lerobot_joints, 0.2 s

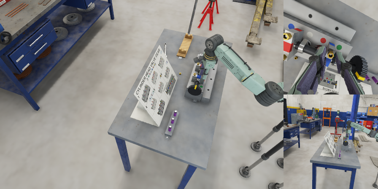R joints -69 109 77 82 -108 -105 123, 718 228 182, 0 0 -100, -63 78 0, 21. Torso joints 603. Base. Camera 499 1117 1107, 38 -47 -80, -80 -60 -3
{"j1.pos": -69.0, "j2.pos": 109.2, "j3.pos": 77.2, "j4.pos": 82.5, "j5.pos": -107.9, "j6.pos": -104.5, "j7.pos": 123.2, "grip.pos": 18, "t1.pos": 602.9, "forward.pos": 0.0, "left.pos": 0.0, "turn_left.pos": 0.0}

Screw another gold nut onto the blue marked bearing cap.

{"j1.pos": -69.6, "j2.pos": 111.4, "j3.pos": 79.5, "j4.pos": 82.4, "j5.pos": -110.3, "j6.pos": -102.5, "j7.pos": 95.6, "grip.pos": 18, "t1.pos": 601.9, "forward.pos": 0.0, "left.pos": -0.1, "turn_left.pos": 0.0}
